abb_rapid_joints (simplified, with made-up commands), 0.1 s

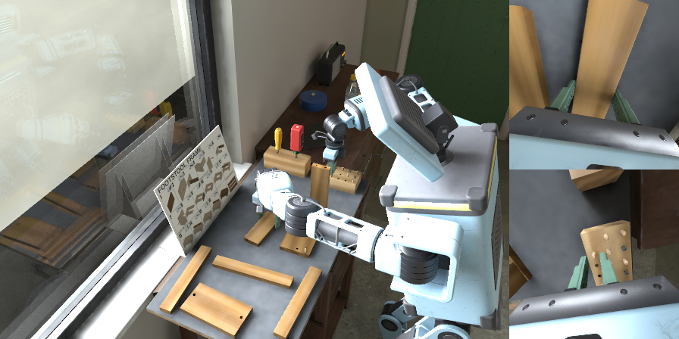R joints 118 62 -116 111 89 -73 48, 434 -332 930, -1 0 -100, 0 -100 0, 22. L joints 100 -7 -108 44 98 -72 134, 571 -27 863, 0 0 -100, 99 -12 0, 64. Torso joints 472. Base. Camera 37 1062 2078, 37 -69 -62, -89 -45 -4
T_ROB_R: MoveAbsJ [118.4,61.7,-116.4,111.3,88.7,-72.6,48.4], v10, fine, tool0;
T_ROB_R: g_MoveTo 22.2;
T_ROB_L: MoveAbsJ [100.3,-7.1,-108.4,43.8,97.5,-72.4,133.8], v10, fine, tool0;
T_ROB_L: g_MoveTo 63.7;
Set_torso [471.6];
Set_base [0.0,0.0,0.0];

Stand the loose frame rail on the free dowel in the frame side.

T_ROB_R: MoveAbsJ [118.6,62.2,-115.9,111.6,89.4,-72.3,46.9], v20, fine, tool0;
T_ROB_R: g_MoveTo 62.2;
T_ROB_L: MoveAbsJ [100.9,-6.6,-108.1,44.7,97.6,-72.9,134.3], v40, fine, tool0;
T_ROB_L: g_MoveTo 53.7;
Set_base [0.0,0.1,0.0];
